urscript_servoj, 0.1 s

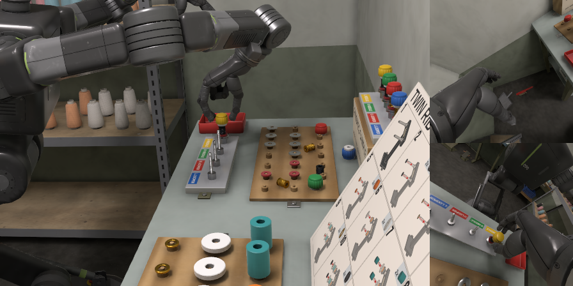R joints 114 26 -110 71 -40 101 60, 486 -143 82, -3 2 -100, -95 31 3, 31, tips 15 24 124, 24 70 126, 6 70 126, -10 40 64, -21 39 57. L joints 96 61 -55 123 73 -99 55, 468 253 196, 0 0 -100, -100 0 0, 96, tips 15 12 123, 21 -106 124, 4 -106 125, -13 -107 122, -28 -104 102. Torso joints 178. Base. Camera 363 -1309 508, 8 92 -39, 99 -12 -7
servoj([1.9818, 0.4531, -1.9127, 1.2310, -0.6980, 1.7652, 1.0503]) # right
rq_move(172) # right
set_thumb([0.015, 0.024, 0.124]) # right
set_index([0.024, 0.070, 0.126]) # right
set_middle([0.006, 0.070, 0.126]) # right
set_ring([-0.010, 0.040, 0.064]) # right
set_little([-0.021, 0.039, 0.057]) # right
servoj([1.6723, 1.0588, -0.9548, 2.1405, 1.2766, -1.7196, 0.9552]) # left
rq_move(0) # left
set_thumb([0.015, 0.012, 0.123]) # left
set_index([0.021, -0.106, 0.124]) # left
set_middle([0.004, -0.106, 0.125]) # left
set_ring([-0.013, -0.107, 0.122]) # left
set_little([-0.028, -0.104, 0.102]) # left
set_torso([0.178])
set_base([0.000, 0.000, 0.0000])

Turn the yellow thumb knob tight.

servoj([2.0059, 0.3105, -1.9601, 1.1945, -0.8378, 1.9471, 0.6280]) # right
rq_move(171) # right
set_index([0.023, 0.070, 0.126]) # right
set_ring([-0.010, 0.040, 0.065]) # right
set_little([-0.021, 0.039, 0.059]) # right
servoj([1.6714, 1.0600, -0.9544, 2.1411, 1.2771, -1.7184, 0.9552]) # left
set_base([0.000, 0.000, 0.0003])
